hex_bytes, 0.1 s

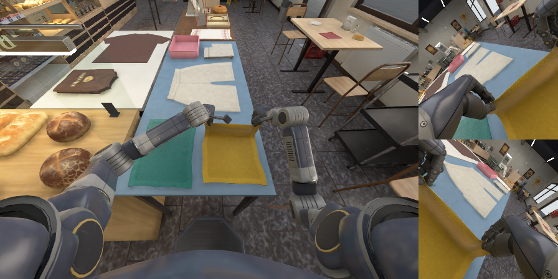R 223 510 463, -3 99 17, -20 -17 97, 0, tips 15 38 125, 23 53 126, 6 52 126, -13 47 121, -28 49 109. L 3 507 468, 4 99 16, -21 17 -96, 1, tips 16 -36 125, 22 -51 126, 6 -53 126, -12 -47 122, -28 -49 109. Base. Head 0 54. Camera 615, 0 81 58, 100 0 0

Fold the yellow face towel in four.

81D77D7B87DC7FF800FFF8008008008008008008008008008008008008008008008248827B08217EE804FFF800800800800800800800800800800800800800800800800800800800800
